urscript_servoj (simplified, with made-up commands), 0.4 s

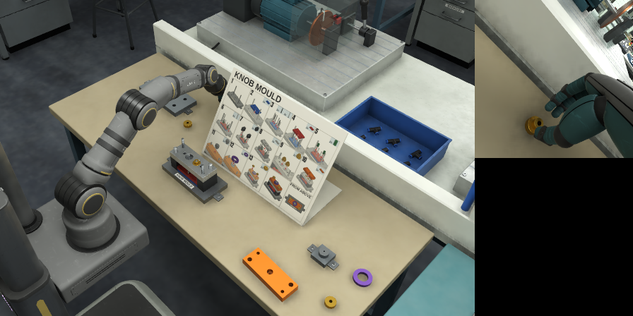R joints -4 49 11 62 -24 35 24, 681 99 41, 0 0 -100, 100 -1 0, 24, tips 13 21 105, 17 58 106, 4 58 106. Torso joints 487. Base. Camera -245 -883 1151, 49 50 -71, 71 -70 0
servoj([-0.0613, 0.8580, 0.1901, 1.0764, -0.4190, 0.6027, 0.4214])
rq_move(180)
set_thumb([0.013, 0.021, 0.105])
set_index([0.017, 0.058, 0.106])
set_middle([0.004, 0.058, 0.106])
set_torso([0.487])
set_base([0.000, 0.000, 0.0000])

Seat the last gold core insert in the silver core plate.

servoj([-0.0639, 0.8621, 0.1832, 1.0926, -0.4225, 0.5823, 0.4299])
rq_move(179)
set_index([0.017, 0.057, 0.106])
set_middle([0.004, 0.059, 0.106])
